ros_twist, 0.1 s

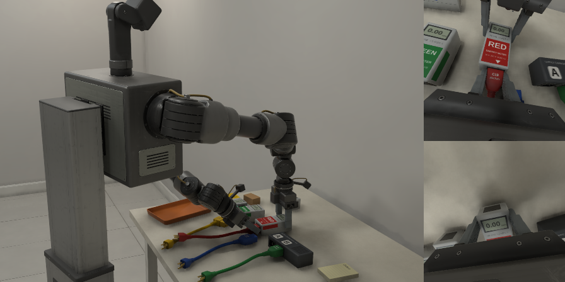R 616 -125 36, 3 -1 -100, -36 -93 0, 60. L 505 -89 28, 71 -27 -65, -36 -93 0, 33. Base. Camera -711 -1294 809, 62 74 -26, 76 -65 0

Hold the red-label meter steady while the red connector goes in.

right_twist: {linear: {x: 0.041, y: -0.010, z: -0.003}, angular: {x: 0.00, y: 0.00, z: 0.00}}
right_gripper: {position: 0.050}
left_twist: {linear: {x: -0.048, y: 0.023, z: -0.010}, angular: {x: 0.00, y: 0.00, z: 0.00}}
left_gripper: {position: 0.000}
cmd_vel: {linear: {x: 0.000, y: 0.000}, angular: {z: 0.00}}
